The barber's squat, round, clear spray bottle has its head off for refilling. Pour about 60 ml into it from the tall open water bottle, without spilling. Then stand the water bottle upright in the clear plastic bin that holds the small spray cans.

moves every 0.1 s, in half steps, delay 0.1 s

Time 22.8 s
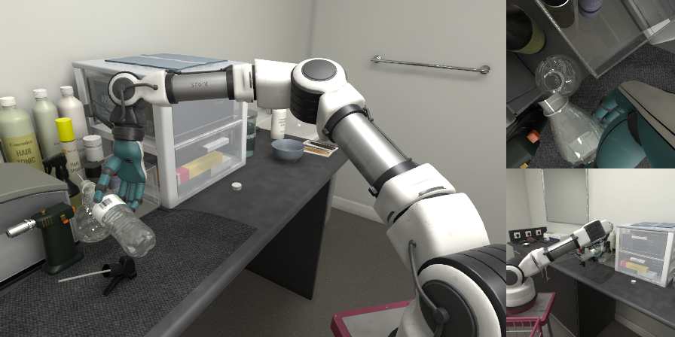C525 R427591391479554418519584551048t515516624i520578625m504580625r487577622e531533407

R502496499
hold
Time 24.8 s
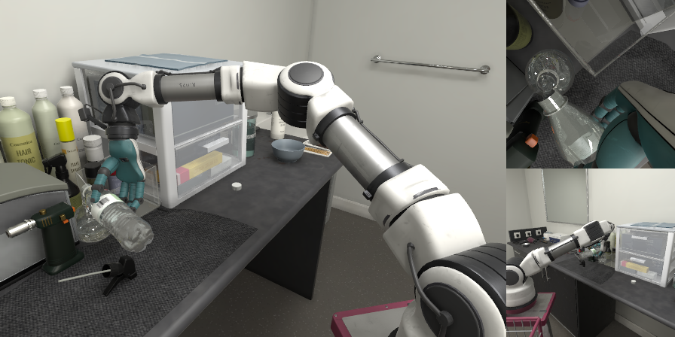C525 R427591390482552417531583546048t515516624i520578625m504580625r487577621e525534405

hold
hold
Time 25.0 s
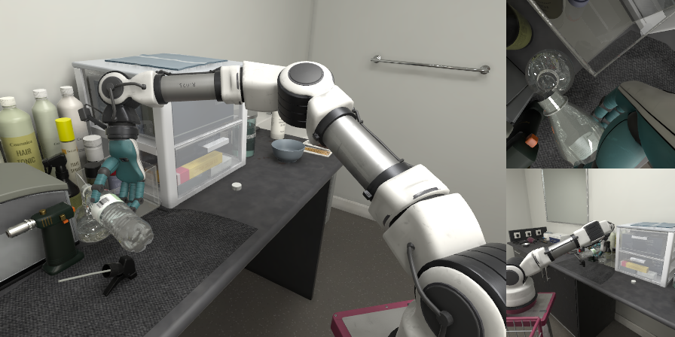C525 R427591390482552417531583546048t515516624i520578625m504580625r487577621e525534405

hold
hold
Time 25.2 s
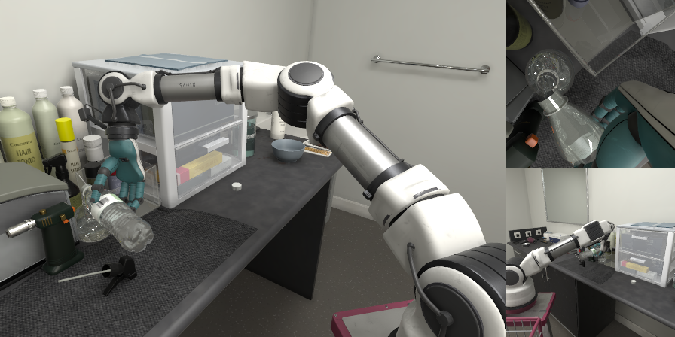C525 R427591390482552417531583546048t515516624i520578625m504580625r487576621e525534405

hold
hold
